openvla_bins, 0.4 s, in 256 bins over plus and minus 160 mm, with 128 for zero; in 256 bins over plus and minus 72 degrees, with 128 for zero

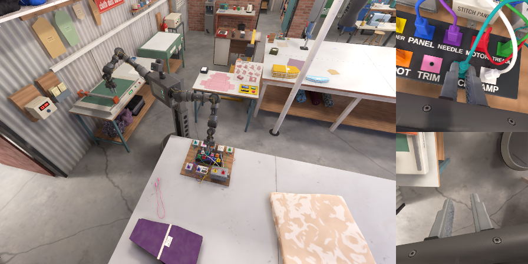R -995 -471 2050, 1 67 74, 100 0 -1, 27. L 97 196 1711, -14 96 22, -97 -19 18, 12. Base. Camera 2391, -1 -66 -75

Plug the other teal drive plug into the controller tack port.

128 128 128 128 128 128 62 128 132 133 128 128 128 0 128 128 128
